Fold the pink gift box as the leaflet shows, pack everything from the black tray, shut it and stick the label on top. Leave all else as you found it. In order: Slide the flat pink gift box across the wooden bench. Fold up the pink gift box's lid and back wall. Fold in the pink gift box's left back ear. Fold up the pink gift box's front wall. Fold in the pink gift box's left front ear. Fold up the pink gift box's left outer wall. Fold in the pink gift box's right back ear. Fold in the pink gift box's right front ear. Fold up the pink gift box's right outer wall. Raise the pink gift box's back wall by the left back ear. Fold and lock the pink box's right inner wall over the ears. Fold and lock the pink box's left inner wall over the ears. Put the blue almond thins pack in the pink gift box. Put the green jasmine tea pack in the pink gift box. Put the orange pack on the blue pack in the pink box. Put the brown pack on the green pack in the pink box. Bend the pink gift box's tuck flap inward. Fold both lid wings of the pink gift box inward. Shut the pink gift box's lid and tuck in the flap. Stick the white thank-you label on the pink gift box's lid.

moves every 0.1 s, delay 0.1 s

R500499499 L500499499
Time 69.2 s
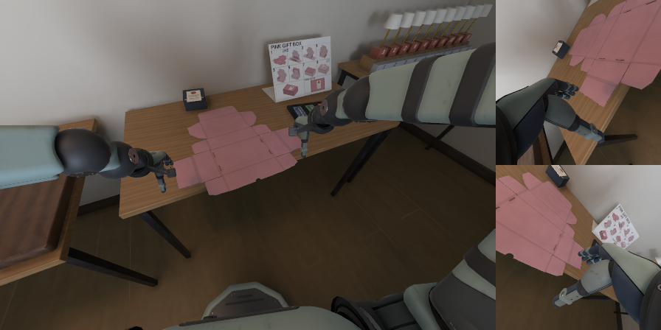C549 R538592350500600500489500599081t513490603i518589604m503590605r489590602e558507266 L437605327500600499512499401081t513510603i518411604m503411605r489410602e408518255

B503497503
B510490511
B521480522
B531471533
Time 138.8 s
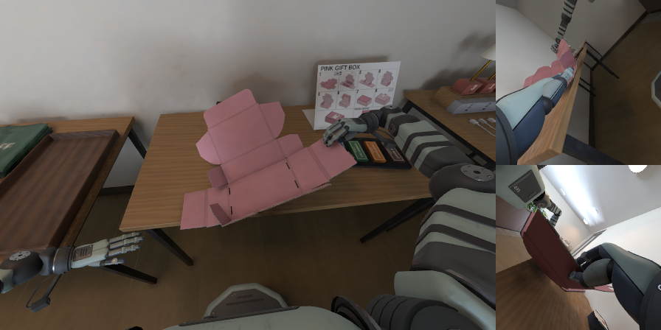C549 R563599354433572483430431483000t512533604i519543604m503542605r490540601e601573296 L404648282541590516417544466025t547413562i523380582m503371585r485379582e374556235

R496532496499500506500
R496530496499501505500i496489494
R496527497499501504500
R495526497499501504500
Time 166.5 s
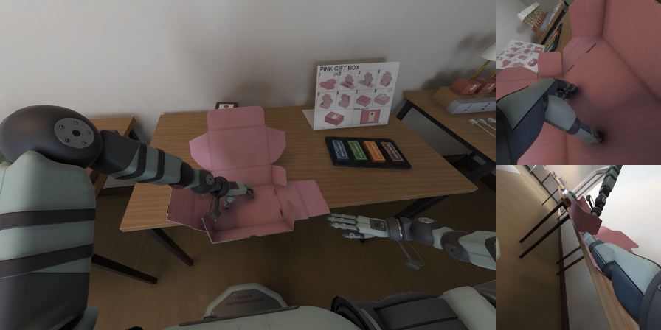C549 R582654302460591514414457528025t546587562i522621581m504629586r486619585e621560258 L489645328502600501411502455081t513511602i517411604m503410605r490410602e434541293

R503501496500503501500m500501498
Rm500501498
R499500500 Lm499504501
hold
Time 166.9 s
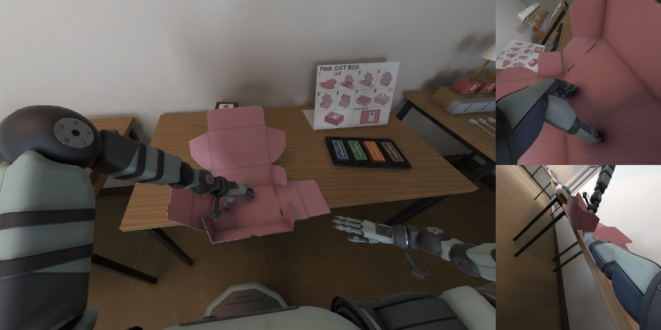C549 R584654300459590516416456532024t546587562i522621581m504627588r486619585e621560257 L489645328502600501411502455081t513511602i517411604m503410605r490410602e434541293

hold
R500500500
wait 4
Rr500499500
Rr500502497
hold
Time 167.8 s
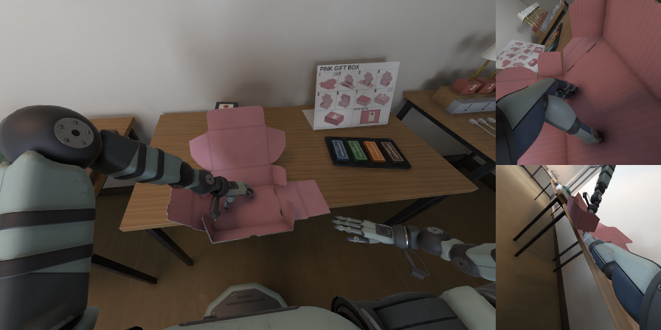C549 R584655300459590516416456532024t546587562i522621581m504627589r486618587e621561257 L489645328502600501411502455081t513511602i517411604m503410605r490410602e434541293

hold
hold
hold
Lm500504502
hold
hold
hold
Lm499504501
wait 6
Lm498505501
Lt500494501
hold
hold
hold
Rr500499500
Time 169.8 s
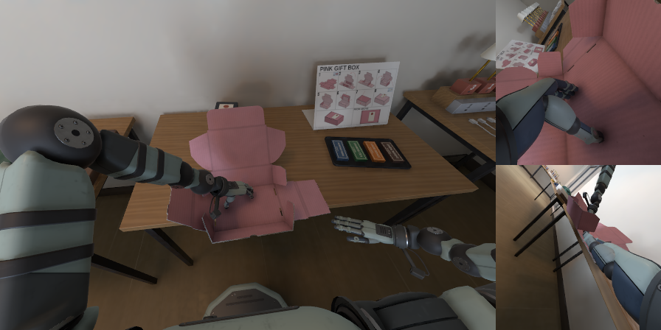C549 R584655300459590516416456532024t546587562i522621581m504627588r486619585e621561257 L489645328502600501411502455081t513511602i517411604m503410605r490410602e434541293

Rr500502497
hold
R499507500500501500500
R498517499501503501500
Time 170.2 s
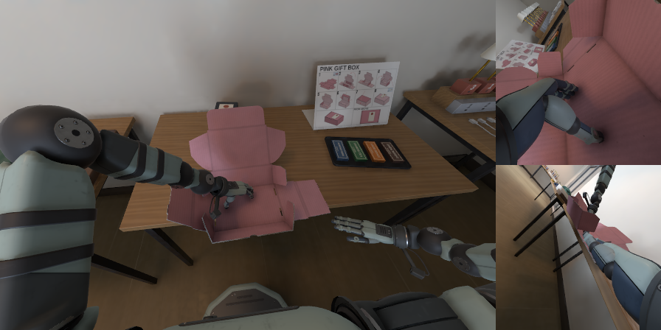C549 R584655300459590516416456532024t546587562i522621581m504627588r486619586e621561257 L489645328502600501411502455081t513511602i517411604m503410605r490410602e434541293

R494526503501505502500e504528503
R491531510501505502500e504535501 Lm499505502
R488523520501504502500r499503496e503531500
R486503532e501516503
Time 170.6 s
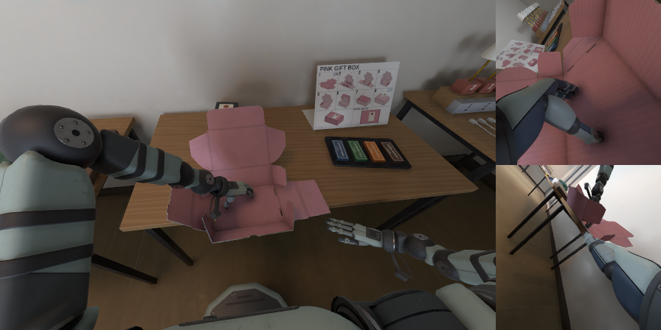C549 R581666303458588519420453537024t546587562i522621581m504627588r486619585e623571258 L489645328502600501411502455081t513511602i517411604m503410605r490410602e434541293

R487482529500499500500e497492512
R489467518500496499500e494472517
R490460511500492499500
R489459511500488500500
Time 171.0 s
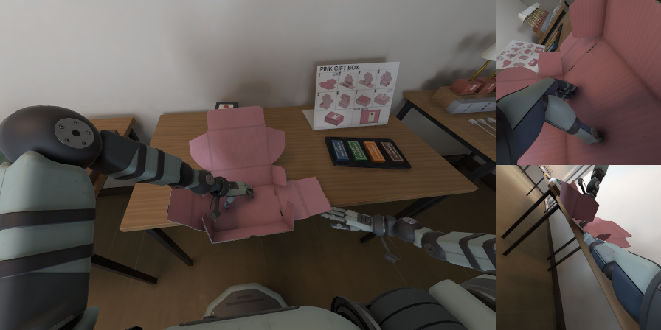C549 R577658312457589518418453534024t546587562i523620582m504627588r485619585e622570262 L489645328502600501411502455081t513510602i517411604m503411606r490410602e434541293

R485461513499484500500m500503496
R480464513499483500500m500502497r500499500
R474468512500483500500m500502497r500502497
R470472511500483501500
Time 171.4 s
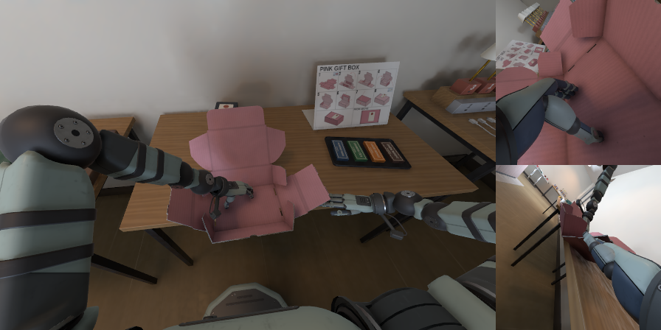C549 R570642317454589508413454516024t546587562i523620582m504627589r485618587e617558268 L489645328502600501411502455081t513510602i517411604m503410606r490410602e434541293

R466476510500483501500m500503495
R463481508500484500500 Lm500504501
R460488504500488500500m500504494
R458494500500492500500m499504494e487497520
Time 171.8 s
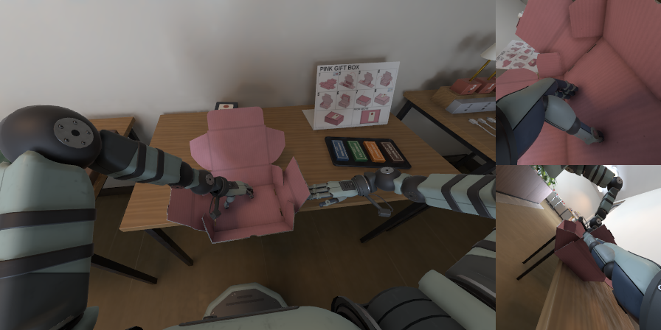C549 R556633321453588498412453494024t546587562i523621581m504626589r485619585e612553276 L489645328502600501411502455081t513510602i517411604m503410605r490410602e434541293

R459499495500496500500m499504494e489497515 Lt500495501
R463501491500498500500m499503494e491498512
R483501482500503499500m499503493
R511499469500509497500
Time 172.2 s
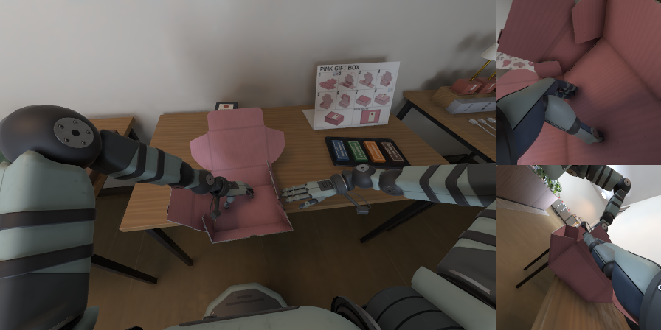C549 R541632318454588495412453490025t546587562i522621581m502628587r485619585e607552283 L489645328502600501411502455081t513510602i517411604m504410605r490410602e434541293

R529497459500513496500m501501495 Lm498504500
R533498456500514497500m502500497e504471462
R521499460500512497500m502501498e490468482 Lm498504501
R504500464500510497500m501499503r500503496e482471500
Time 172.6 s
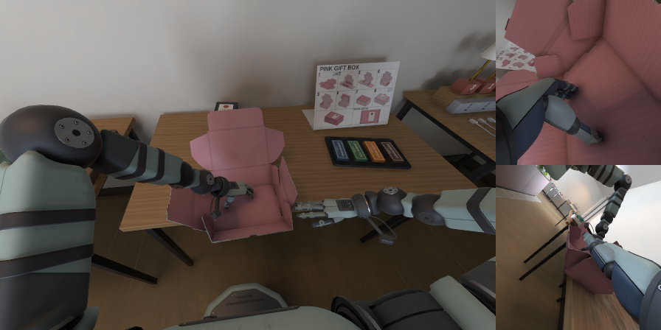C549 R551632302457590503410457506025t546587562i522621581m503630581r485619585e611543269 L489645328501600501411502455081t512510602i517411604m503410604r490410602e434540293

R485506475500510497500m500499504e482485516
R471516489499512497500m500498504e488505530 Lm500504501
R468523501499512498500m500498503r500499500e499522529 L497506503
R475524507499511498500m500498503r500502497 L496506509
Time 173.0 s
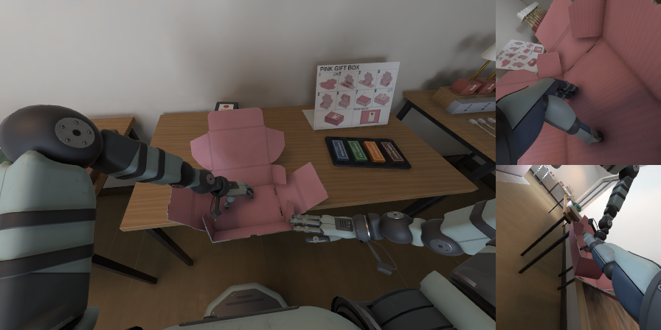C549 R545636294462592509410461521025t546587562i522621581m504629584r486619585e605537274 L489645328501600501411502455081t513510602i517411604m503410605r490410602e435541293

R485518508500508499500 L494506515m499504502
R493508505m500500501r499504495 L493506518
R494502504m500501500 L492506519t496496501
R490498506m500501499r498501497 L492506519t495496501m497502502
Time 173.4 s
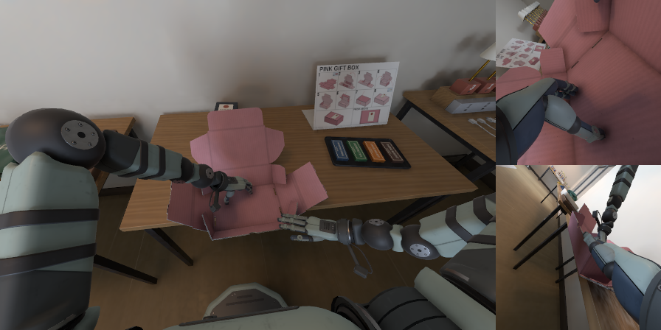C549 R539642297464592512412462529024t546587562i522621581m504628586r486621583e607546280 L488645334502600501411502455081t516509603i517411604m505412605r490410602e434542294

R486495509r498501497 L492507519m497501501
R485494510r499502497 L492507518t495496501m496501501r499500500
R488495507r500500499 L492501513t497489503i500508502m498503500r499504500
R493497503r501499500 L494490506t498486502i500512501m499506499r499507500
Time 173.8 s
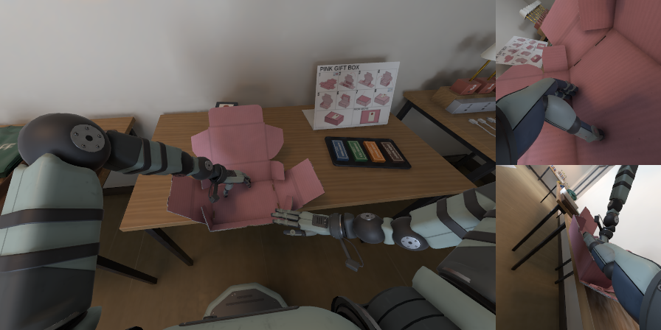C549 R534640300464593512412462529025t546587562i522621581m504628586r485620584e605546282 L487644341502600501411502455081t514509603i517411604m504412606r490410602e434545295

L496473502t498485501i500513501m500509499r500510500
Rr500503496 L498455499500501500500t500490500i500511500m501510500r500510500
L492449500497505501500t500492499i500510500m500510500r500511500
R500499498 L483453505494510501500t500491500i500511500m500511500r500511500
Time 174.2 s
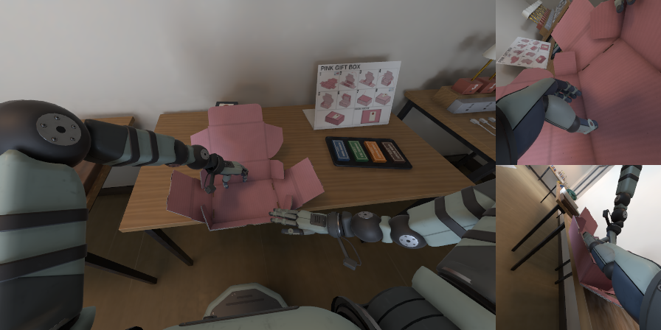C549 R533639300464593512412463529025t546587562i522621581m504629586r486618586e605545281 L485632341501600500410501456055t513493605i517428605m503422605r490423602e433538290

L476462512491514502500t500496500i500505500m500511500r500511500
L472470515490516502500t500497500i500505500m500511500r500507500
L467478514490515502500t500497500i500504500m500505500r500505500
L459487511492512502500m500504500r500504500
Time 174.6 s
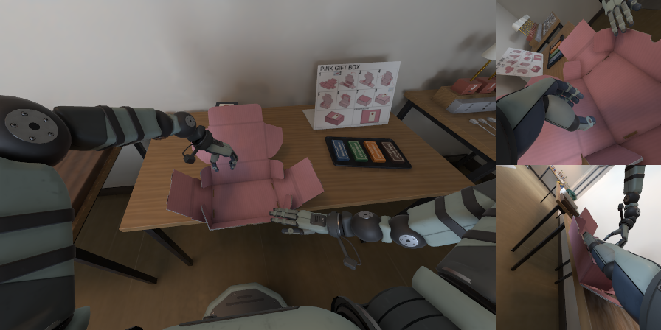C549 R533639300464593512412462529025t546587562i522621581m504629586r485619585e605545281 L475616346497599488403494475038t513486605i517436605m503436605r490434602e430535288

L459497507495508502500t500495499i500504499
L465504503t501482496i500510498m500507499
L477506501t500499500i500501500m500501500
L490504500t500504501i500496501m500499500
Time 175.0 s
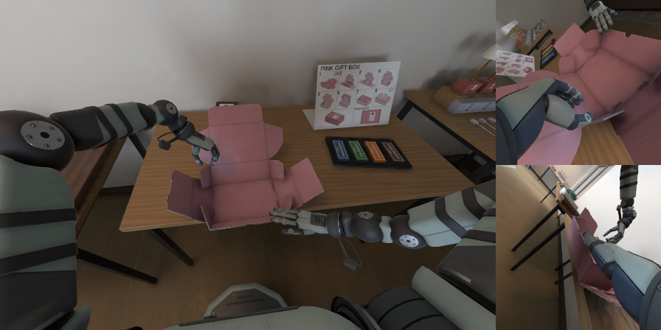C549 R533639300464593512412462529025t546587562i522621581m504629586r485619585e605545281 L460616349494598482402491485020t513475603i517444604m503441605r490438602e425541290

L498501499
hold
Lm500499500
hold
hold
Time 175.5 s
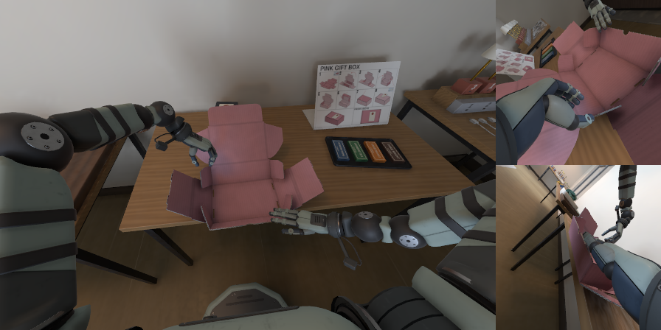C549 R533639300464593512412462529025t546587562i522621581m504629586r485619585e605545281 L459616349494598482402491485031t513482605i517438605m503438605r490438602e424542290

L500499497
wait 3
L499500499
Rr500499500
Rr500502497e502502502 Le499501502
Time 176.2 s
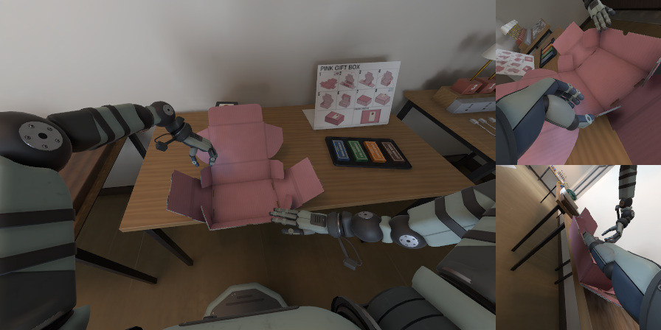C549 R533639300464593512412462529025t546587562i522621581m504629586r485619585e605545281 L459616349494598482402491485032t513482605i517438605m503438605r490438602e424542290

Re503502504 Le499499503
R500500499e504503505 L500500498e500497504
Re504503506 Le501496505
R499500499e504503507 Le501495506
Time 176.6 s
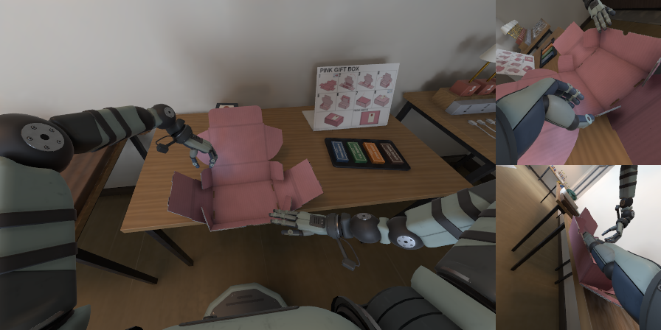C549 R534642300464593512412463529025t546587562i522621581m504629586r486619586e606548282 L459619349494598482402491484032t513482605i517438605m503438605r490438602e423543291

Re504503507 Le501494507
Re504503507 L499501499e502494507
Re503503507 Le502494507
Re502502507 Le501494507
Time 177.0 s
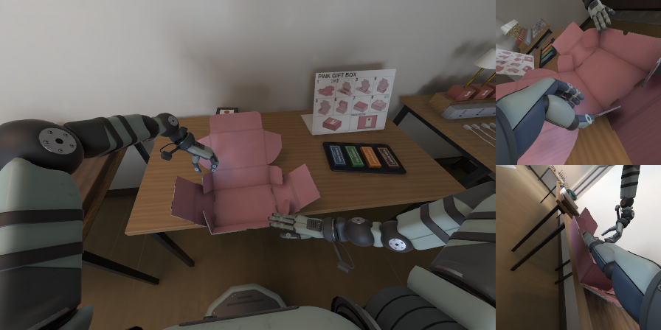C549 R533649300464593512412463529025t546587562i522621581m504629586r486619585e607556284 L459626349494598482402491485032t513482605i517438605m503438605r490438602e424547293

R499500499e500502507 Le501494506
Re499501507 Le502494506
Re498501507 Le502494506
R499499499e497500507 Le502494506
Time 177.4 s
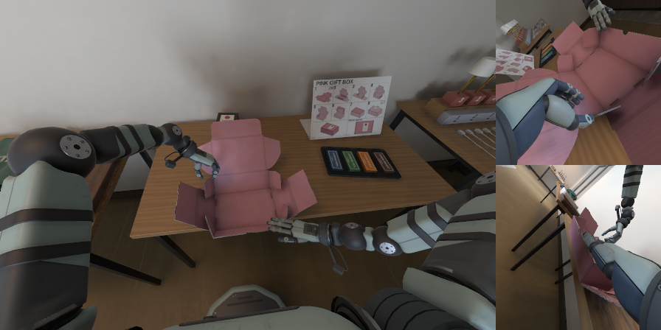C549 R533658300465593512412463529025t546587562i522621581m504629586r486619585e608565287 L459635349494598482402491485032t513482605i517438605m503438605r490438602e424551295

Re496500507 L500499498e502495506
R499499499e495499507 L500499498e502496505
Re495499506 Le502497504
Re496499505 Le501498504
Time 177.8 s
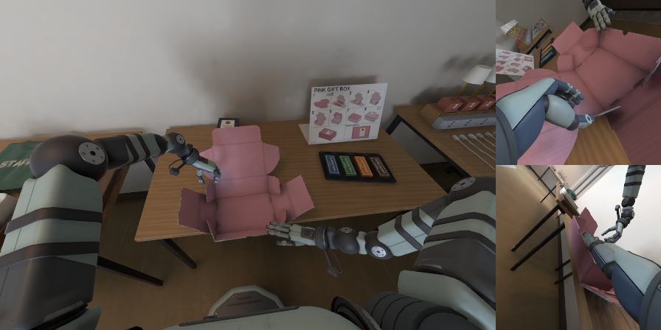C549 R533667300465593512412463529025t546587562i522621581m504629586r486619585e607574289 L459644348494598481402491485032t513483605i517438605m503438605r490438602e425557297

Re497500504 L499499498e501499503
R499498499e497499503 Le501500502
Re497500502
hold
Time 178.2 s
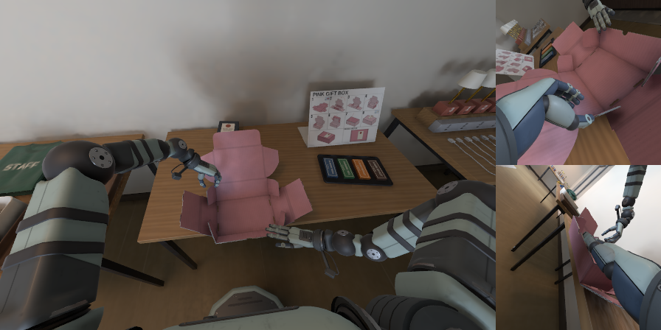C549 R533672300465593512412463529025t546587562i522621581m504629586r486619585e606578291 L459649348494598482402491485032t513482605i517438605m503438605r490438602e425560298

hold
Rr500499500 L499499499
Rr500502497
hold
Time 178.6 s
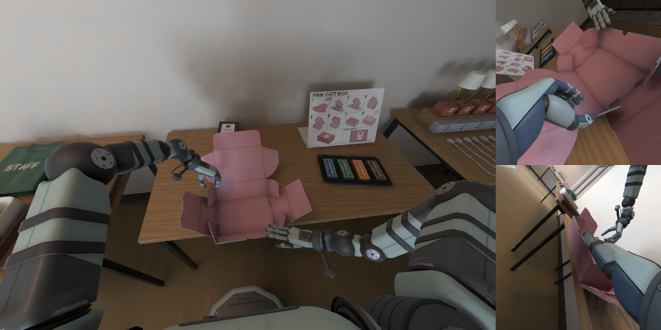C549 R533672300465593512412463529025t546587562i522621581m504629586r486618587e605579291 L459650348494598482402491485032t513483605i517438605m503438605r490438602e425561298

L499501498i500501500m500501500r500501500
L500508493500501500500
L500518488t500497500i500502500m500502500r500502500
L499527488t500495500i500505500m500505500r500505500
L498531490t500495500i500505500m500505500
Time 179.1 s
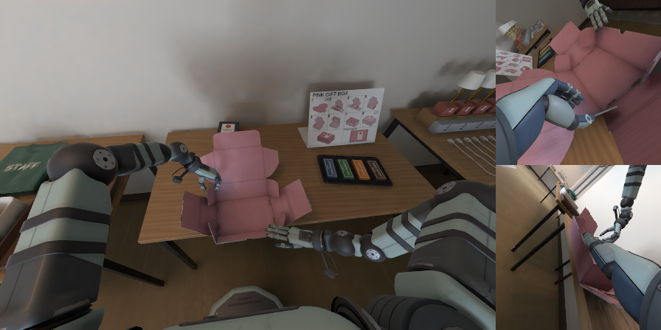C549 R533672300465593512412463529025t546587562i522621581m504629586r486619585e605579291 L459653346494598482401491486030t513482605i517440605m503439605r490439602e426562298

L498528492t500499500i500501500m500501500r500505500
R500500499 L498523494t500489497i500505498m500502499
L500515496t499489498i500504499m500501499r500504500
Lr500503500
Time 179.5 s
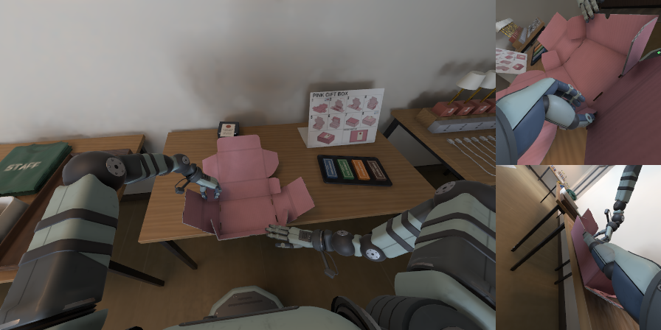C549 R534672300465593512412463529025t546587562i522621581m504629585r486619585e606579291 L458664344494598482401491486023t514479604i517444605m503443605r490445602e426569300

Lr500501500
Lt500495499m500501500r500501500
R501498499
R511494499500499500500 Li500501500
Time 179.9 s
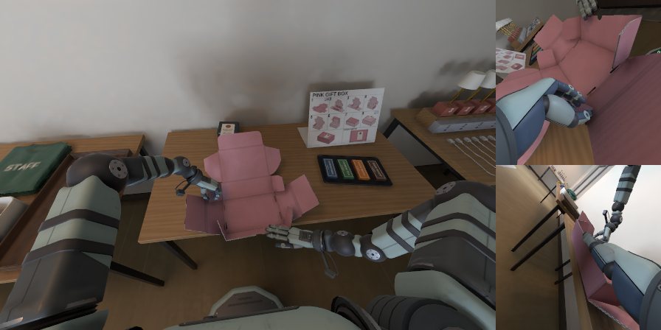C549 R534672300465593512412463529025t546587562i522621581m504629585r486619585e605579291 L458666343494598482401491486016t513475604i517447604m503444604r490446602e426570299

R522489498500497499500 Lt500496499m500501500r500502499
R536483497499495498500
R545480497499494498500 Lt500496499i500501500
R552484500499494499500 Lr500501500
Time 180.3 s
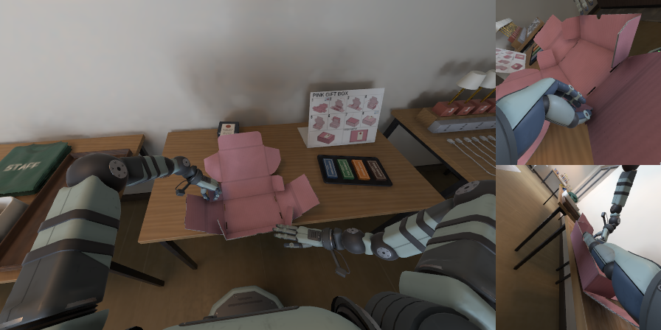C549 R542668299465593510410464525025t546587562i522621581m504629585r486619585e609571286 L458666343494598482401491486014t513474603i517448604m503446604r490446602e426570299

R555492503500494499500 Lt500496499m500501500
R556498506500495499500
R556502508500495499500r500499500
R555504511500495499500r499502497
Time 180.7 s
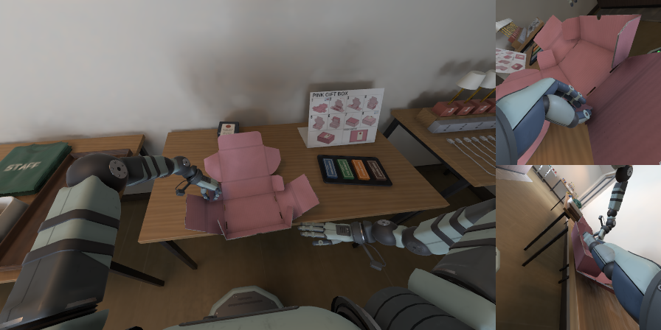C549 R564664301465594507408465518025t546587562i522621581m504629585r486619585e613563280 L458666343494598482401491486013t513473603i517449604m503446604r490446602e426570300

R550504516500495500500
R532502531500497502500 Lt500496499
R515501545500498503500
R501499551500499503500r500503496
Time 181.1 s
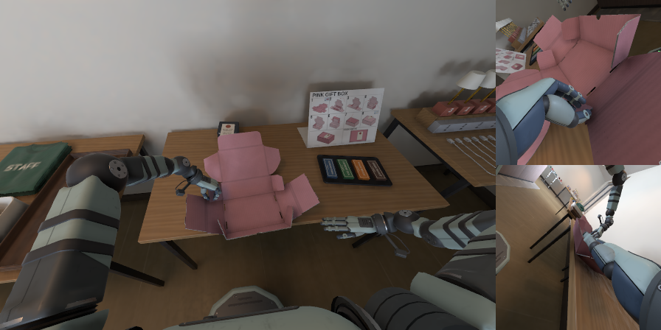C549 R584666309464593505408463512025t546587562i522621581m504629585r485619586e616570276 L458665343494598482401491486013t513473603i517449604m503447604r490446602e425570300

R494498549501500503500
R491498541
R493498529501501502500
R496498515
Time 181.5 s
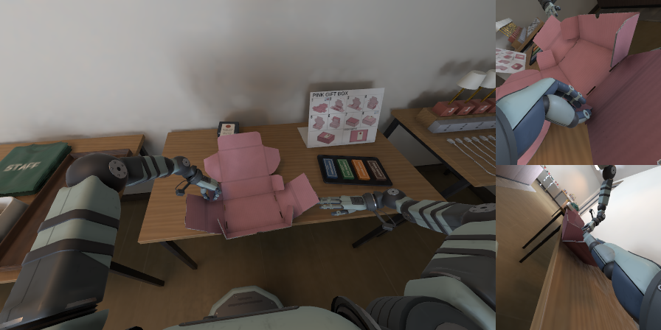C549 R584666328460592504409460511025t546587562i522621581m504629585r485619585e613582280 L458666343494598482401491486013t513473603i517449604m503447604r490446602e426570299

hold
R498498499
hold
hold
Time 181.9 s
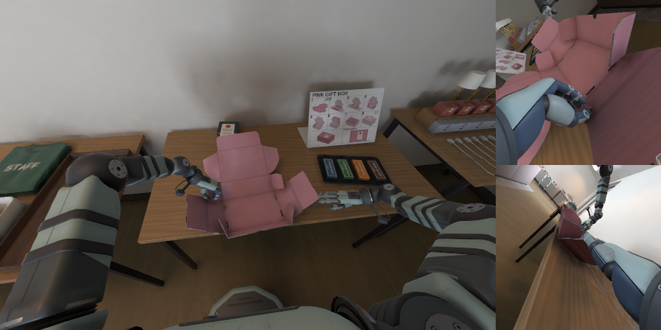C549 R583666333459591505410459512025t546587562i522621581m504629586r485619585e612585281 L458666343494598482401491486012t513472603i517449604m503447604r490446602e425570299

hold
Rr500499500
Rr500502497
R498498498
hold
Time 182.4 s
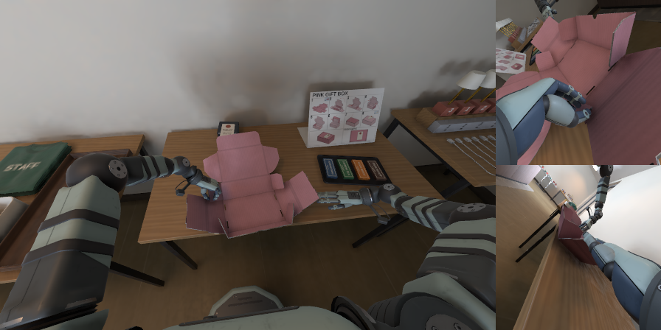C549 R583666333459591505410459512025t546587562i522621581m504629586r486618587e612585281 L458666343494598482401491486012t513472603i517449604m503447604r490446602e426570299

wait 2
Rt501500500r500501498
Rt511492505i499495506m500498503
Rt519470519i497486514m500488511r501498502
Rt509445533i496479517m500479515r502491507
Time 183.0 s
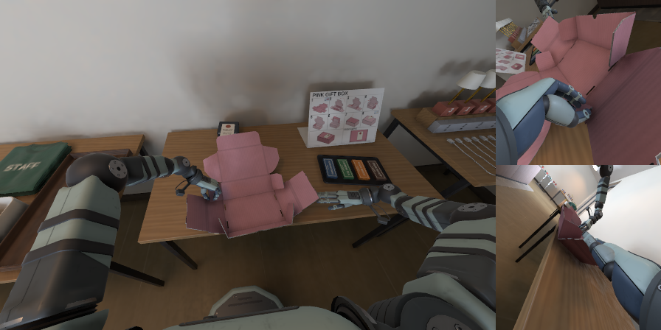C549 R583666333459591505410459512026t550586563i522620583m504628586r486618587e612585281 L458666343494598482401491486012t513472603i517449604m503447604r490446602e426570299

R499498499t479428537i496474517m500469515r503479513
Rt454431523m500476509r503480511
Rt458458510m500485504
Rt476476498i500497501m500493501r501494502
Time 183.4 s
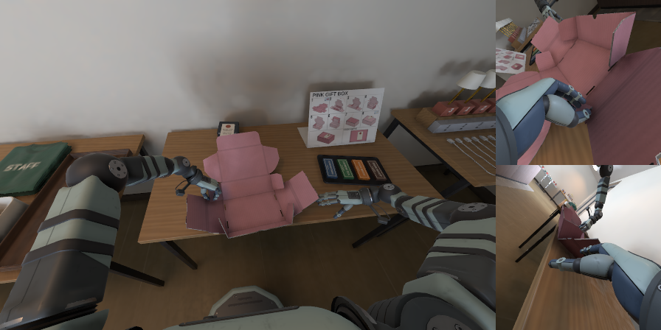C549 R583665333459591505410459512069t541513605i518592603m504597604r489598600e612585281 L458666343494598482401491486012t513472603i517449604m503447604r490446602e426570299

Rr500495501
R499496499500499499500t493500499i500498500m499496500r500494500
R499486499500498498500t495507501i500496500m499493500r500493500
R498474499500496496500t496511501i500493500m500491500r500492500
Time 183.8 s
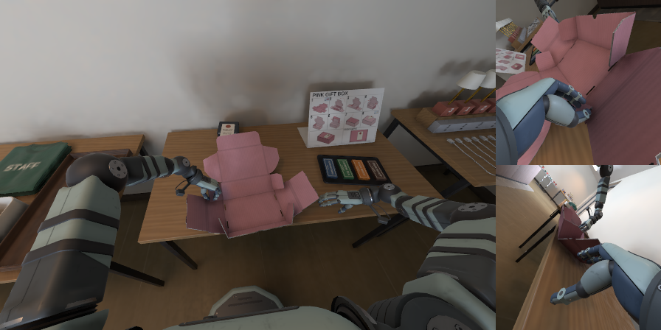C549 R583665333459591505410459511081t516491603i517585605m504590605r490589602e612584282 L458666343494598482401491486012t513472603i517449604m503447604r490446602e425570299

R498462499500494494500t499511500i500493499m500490500r500490500
R498454499500492493500t500511500m500490500r500489500
R493450499500491492500t500511500i500495499m500489500r500489500
R485450500499491491500t500511500i500493500m500489500r500490500
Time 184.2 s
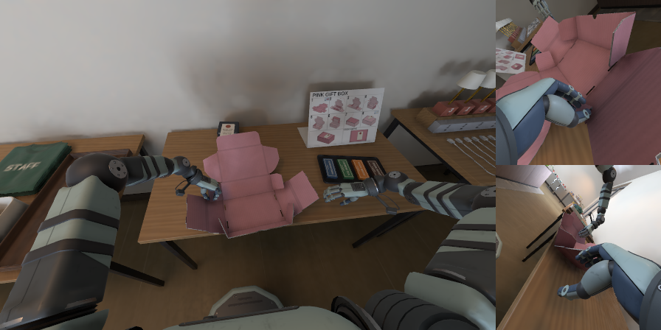C549 R582652333465594502406465504059t513505604i517575606m503578605r490577602e611568283 L458666343494598482401491486012t513472603i517449604m503447604r490446602e425570299

R470463501499493491500t500512500i500490500m500489500r500490500
R454480501500495491500t500509500i500489500m500489500r500489500
R445495501500497492500t500503500i500489500m500495500r500495500
R442501502500499493500t500503500i500495500m500495500r500495500
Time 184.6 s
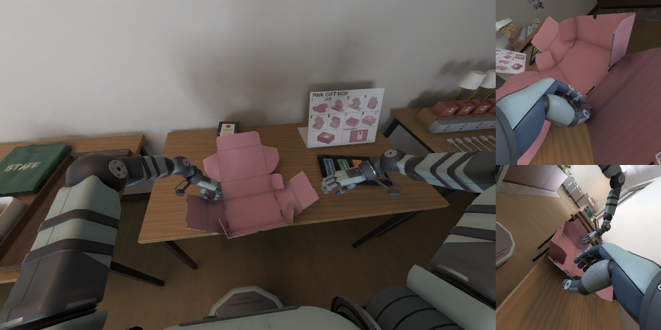C549 R571637333478597499403478494033t513518605i517565605m503564605r490564602e602548287 L458666343494598482401491486012t513472603i517449604m503447604r490446602e425570299

R442503502500499494500t500499500i500499500m500499500r500496500
R443503501501499495500t501510498i500495499m500496499
R442503501501499495500t500501500i500498500m500498500
R442504501501500494500t500507498i500495499m500497499
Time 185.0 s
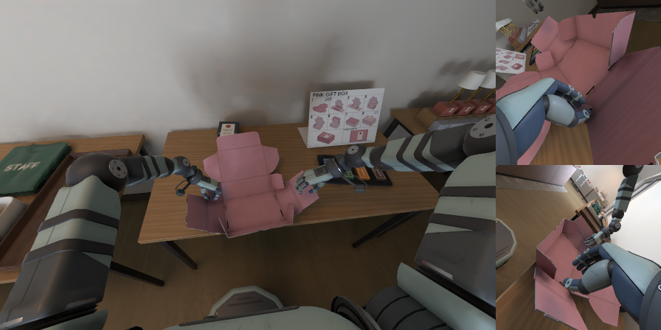C549 R548638334487599499401487492025t513521604i517559605m503559605r490559602e587541295 L458666343494598482401491486012t513472603i517449604m503447604r490445602e426570299

R442506502501499494500t499497500i500501500m500500501
R444510501501499494500
R454522501500500495500t500496501 Li500501500
R466536499500500497500
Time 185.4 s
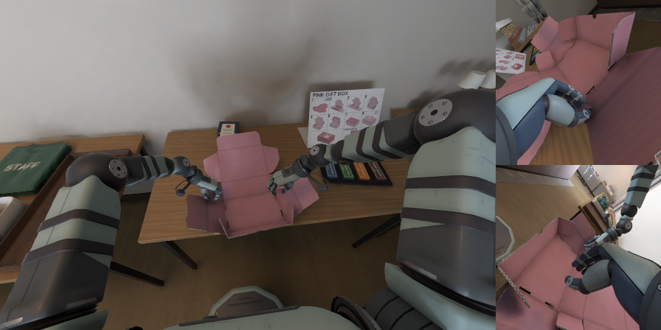C549 R525641336497600500400497491022t513523604i517557605m503558606r490558602e571539302 L458666343494598482401491486012t513472603i517449604m503447604r490445602e426570299

R479548498 Lt500497500
R488552498
R493547498
R495540497 Lt500496499i500501500m500501500
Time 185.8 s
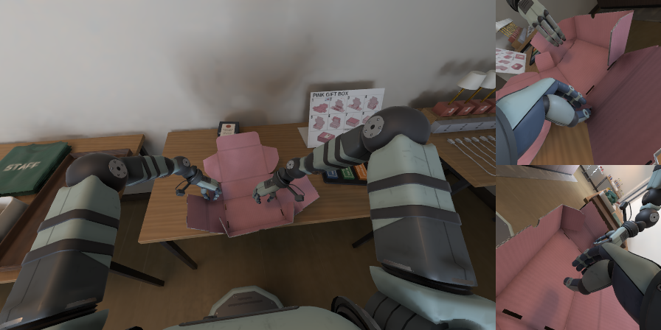C549 R515659336500600499400500491024t513521604i517558605m503558606r490558602e561553310 L458666343494598482401491486011t513472603i517450604m503447604r490445603e426570299

R497531498
R499523499 Lm500501500
R500520499 Lm500501500
R500518498 L501499499
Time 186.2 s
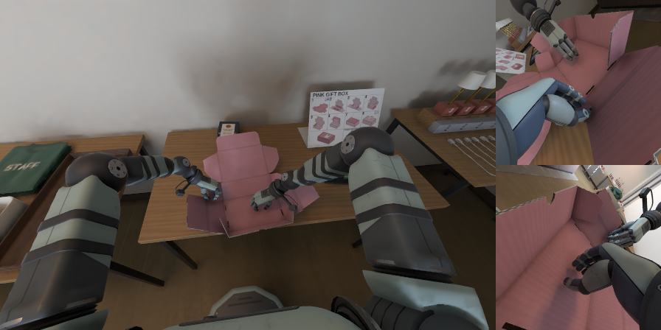C549 R513674335500600499400500491024t513521604i517558605m503558606r490558602e559565314 L458666343494598482401491486009t513471603i517451604m503448604r490445603e426569299

R500512499 L501492500t500499500i500498500m500499501r500500499
L501483501t499507501i500492501m500493501r500495500
R501505499 L501477501t499513501i500487501m500489501r500491500
L501473502t499513501i500488501r500492500
